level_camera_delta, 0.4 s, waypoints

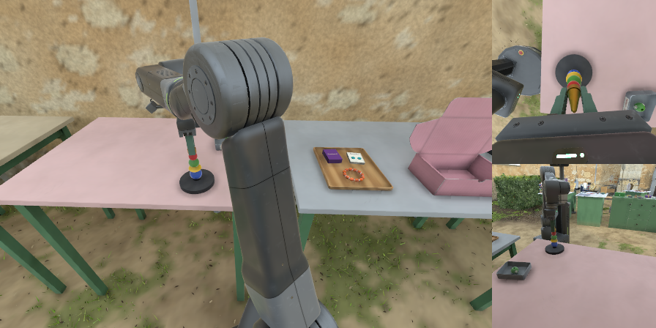R -175 365 581, 0 100 0, -22 0 97, 25. Base. Camera 510, 0 59 81, 100 0 0

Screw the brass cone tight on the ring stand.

R500502500500597500489 B500500500
